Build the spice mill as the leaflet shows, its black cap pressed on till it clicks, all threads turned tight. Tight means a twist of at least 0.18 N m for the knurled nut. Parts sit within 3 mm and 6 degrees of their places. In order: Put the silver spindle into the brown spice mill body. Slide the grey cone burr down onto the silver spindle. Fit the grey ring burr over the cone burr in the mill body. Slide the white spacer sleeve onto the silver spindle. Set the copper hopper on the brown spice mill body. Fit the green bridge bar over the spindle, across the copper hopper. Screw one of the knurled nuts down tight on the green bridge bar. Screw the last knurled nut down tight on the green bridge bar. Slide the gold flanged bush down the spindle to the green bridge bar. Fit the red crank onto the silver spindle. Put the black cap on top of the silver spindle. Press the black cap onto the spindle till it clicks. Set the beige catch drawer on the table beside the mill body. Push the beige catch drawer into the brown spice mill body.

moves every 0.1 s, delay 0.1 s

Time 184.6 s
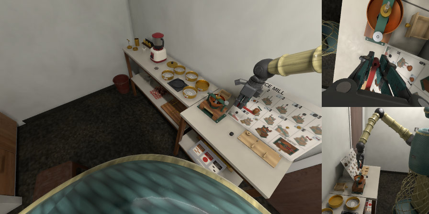C550 R615632374500600499580500560018e637499282

R466477536e477498523
R471482531e480500520
R478489524
R485496517
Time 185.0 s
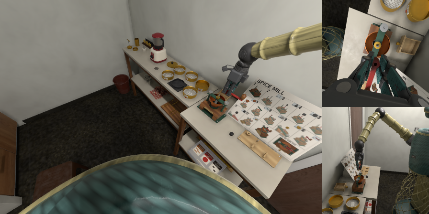C550 R601622390500600500579500561018e627499292

R491508510
R496519504
R499520501
R501513500
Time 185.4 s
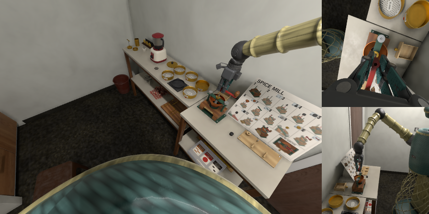C550 R596625395500600500579500561018e623501298

R500506499
hold
hold
hold
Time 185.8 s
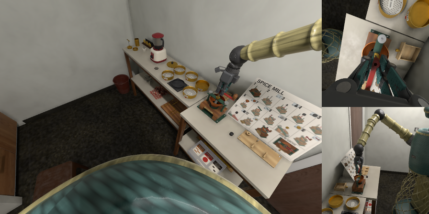C550 R596629395500600500579500561018e623503299

R500500500
R500501500499500498500
R499502499498500497500
R499503500498500498500
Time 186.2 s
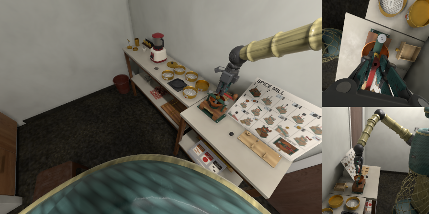C550 R596630395502600499579499561018e622503300

R499504500
R500506499
R501506499
R500505500
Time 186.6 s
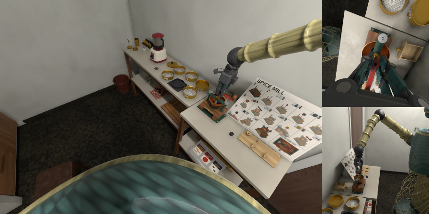C550 R596632395503600498579499561018e621503302

R499505500e501504502
R499505500e501504502
R500504500e501503502
R500504500500501500500e500502502
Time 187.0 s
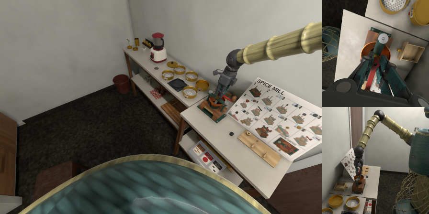C550 R596634395503600498579499561018e621505302

R500504500e499502502
R499503500500501499500e499502502
R500502500500502499500e499501502
R500504499e499501502
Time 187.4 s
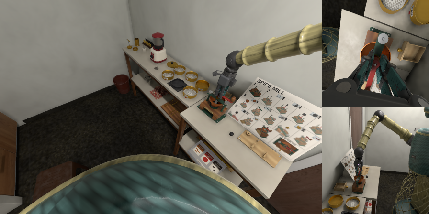C550 R596636395503600498580499560018e621506303

R500505499500502500500e499502502
R500505500e498503503
R500505500
hold
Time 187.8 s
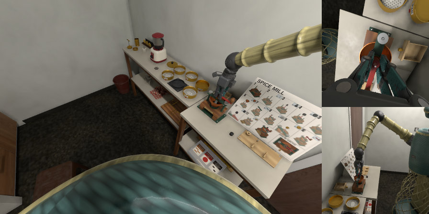C550 R596637395503600498581499558018e621506304

R500500500
hold
hold
hold
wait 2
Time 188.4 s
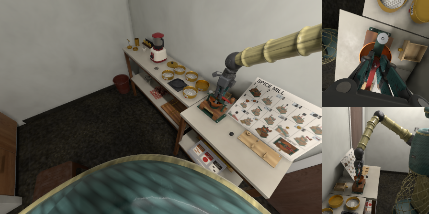C550 R596637395503600498581499558018e621506304

R500500500500500500512
hold
R499500499
hold
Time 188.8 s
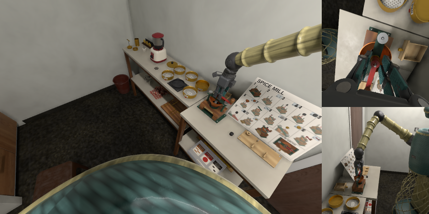C550 R596638395503600498581499558030e621506304

hold
R500496500
R500491500
R500482499
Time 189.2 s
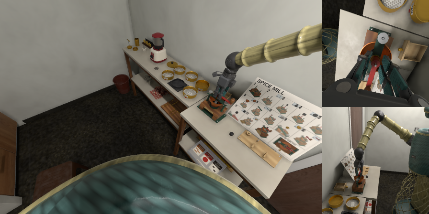C550 R596637395503600498581499558030e621506303

R500473498500500500513
R503467492
R507466483e510480475
R513474472500500501500
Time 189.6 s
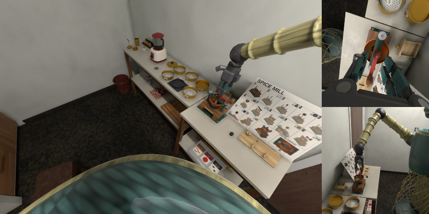C550 R597625393503600499581498558043e621500298

R517486461
R520498453
R521504449
R521510448500500501500e523492463
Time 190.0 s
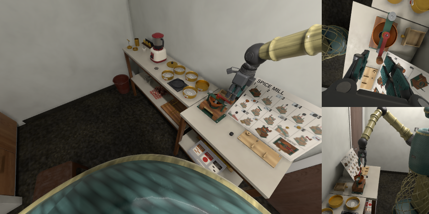C550 R605620375502600499581499558043e628491283

R521514449e523497464
R520523454e519501474
R516533462499500501500
R510544474
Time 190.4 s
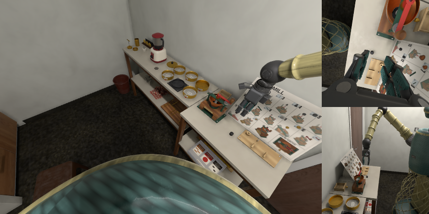C549 R614628354501600500581499558043e637489269

R505552485
R502554493500500500500e502524528
R500554498e502527530
R500547500e499525529
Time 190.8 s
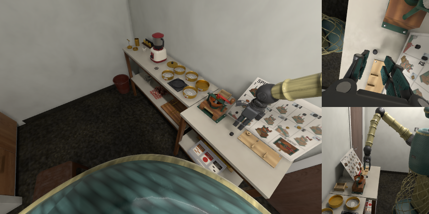C550 R617651348500600499581500558043e641497275

R500538500e497520525
R499526500e497514517
R499515500e498508510
R500507499e499504505
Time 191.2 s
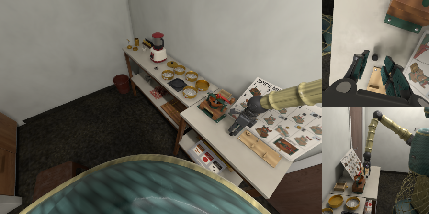C550 R616666348500600499581500558043e640506285

R500502500e499501502
Re499500501
R499500500
hold
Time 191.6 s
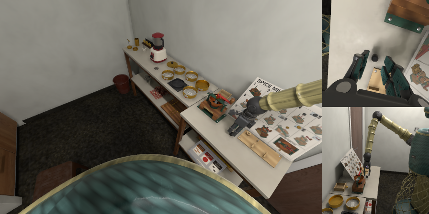C550 R617667348500600499581500558043e640508287

hold
R500503499500500501500
R500508499
R500514499
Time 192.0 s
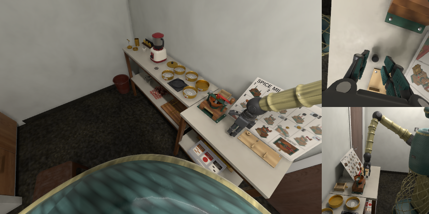C550 R617668347499600499581501558043e640508287

R500518499501500500500
R500515500
R499510500
hold
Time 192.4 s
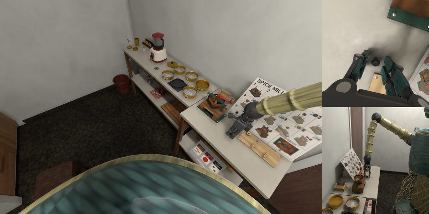C550 R617675347499600500581501558043e640512291

R500501500
hold
R500499500500500500460
R500499500500500500460
R500500500500500500460
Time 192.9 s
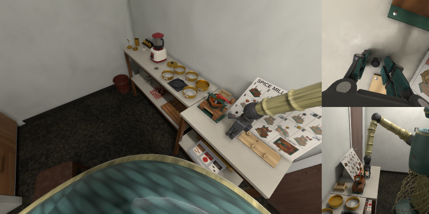C550 R617676347499600500581501558043e639513292

R499500500500500500473
hold
hold
R500500500
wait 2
R500495500
